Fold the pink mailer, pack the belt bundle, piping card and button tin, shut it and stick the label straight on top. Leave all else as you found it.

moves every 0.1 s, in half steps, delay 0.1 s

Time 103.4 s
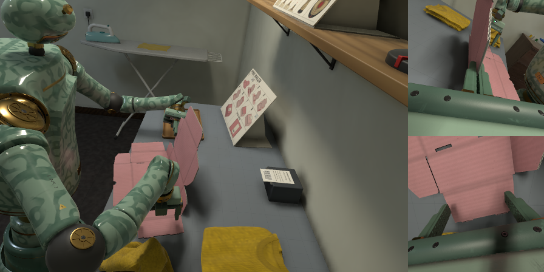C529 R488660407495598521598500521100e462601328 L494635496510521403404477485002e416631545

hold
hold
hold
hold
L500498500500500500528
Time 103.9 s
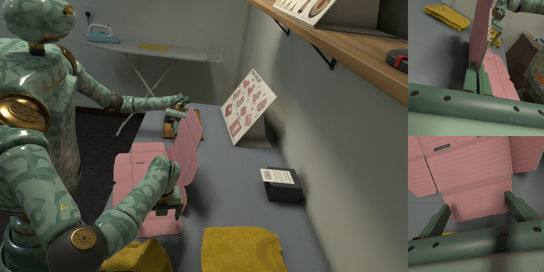C529 R488660406495598521598500521100e462601328 L494635496510521403404477485002e416631545

hold
hold
hold
L497498509
L495494525
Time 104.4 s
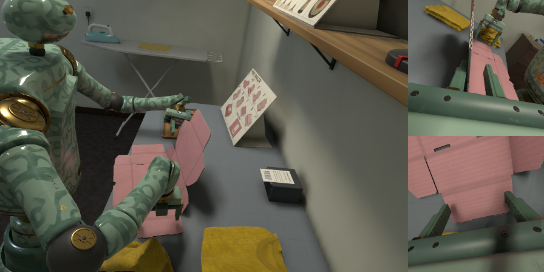C529 R488660406495598521598500521100e462601328 L494635496510521403404477485030e416631545

L493490545
L494486561
L493486562
L494488549
L495492529
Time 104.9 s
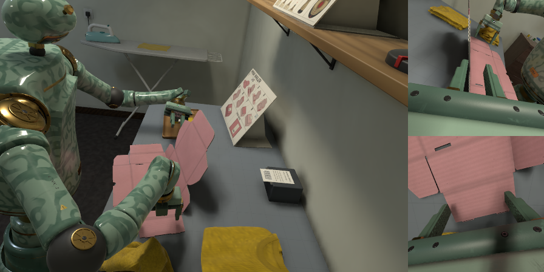C529 R488660407495598521598500521100e462601328 L493632509510521403404477485030e416626550

hold
hold
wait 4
L499498498
hold
hold
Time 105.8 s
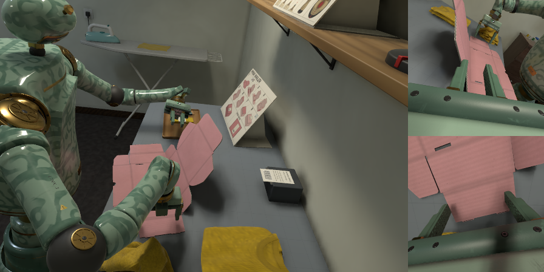C529 R488660406495598521598500521100e462601328 L493632512510521403404477485030e416625552

L500500500
R500498500 L500498500
R500488500e497492499 L499488498e500490500
R500474500e496476500 L497474499e497472499
R497458499e492462503 L497458499e499454498
R497448499e491454501 L497446499502500499500e501446497
R497446499e492452503 L500444500e500446496
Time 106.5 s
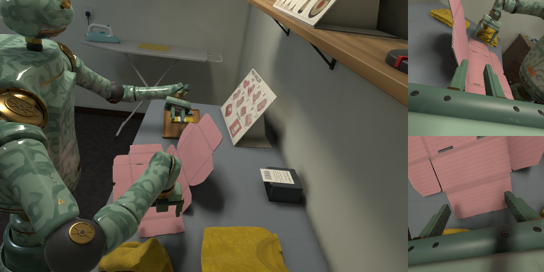C529 R488655406495598521598500521100e461596329 L492627511510521403404477485030e415620552

R500450500e494454502 L500450500e500448496
R500456500e494456502 L498458501e500452493
R500458500e492458503 L498458501e500452493
R500458500e492458503 L500460500e502452492
R500460500e492458503 L500460500e502452492
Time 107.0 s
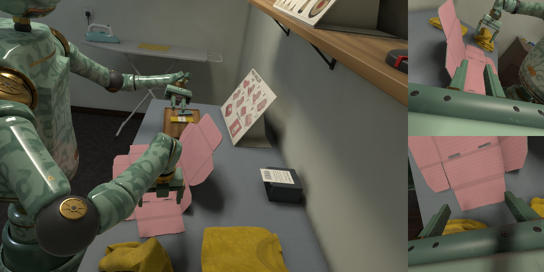C529 R488642406495598521598500521100e460584329 L492614512510521403404478485030e416606550

R498462501e492458503 L500462500e501454490
R497470499e492462503 L500468500e502456489
R499482498e494476502 Le503470491
hold
hold
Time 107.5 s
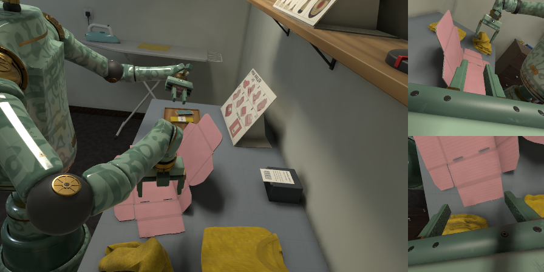C529 R488634406495598521598500521100e458575330 L492605512510521403404478485030e416595548

hold
hold
R498500501500502500460 L496498498500500500540
R499506513498516501500 L486510485509498499540
R497514525498530501500 L473526472521498499540
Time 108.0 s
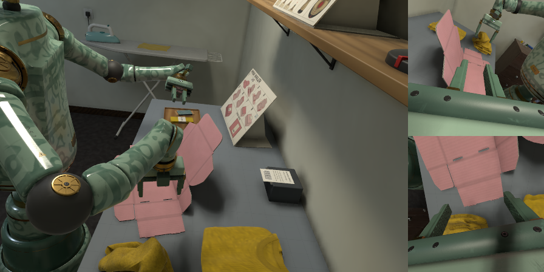C529 R488634407495598521598500521082e458575330 L492606511510521403404478485038e416595548

R496516534497536499500 L464532466527498497521
R494518535497540502500 L464534466528496496500
R494518535497542502500 L465534465527496497500
R496518534497542502500 L465534465527498497500
R494518535498540501500 L464534466529498498500
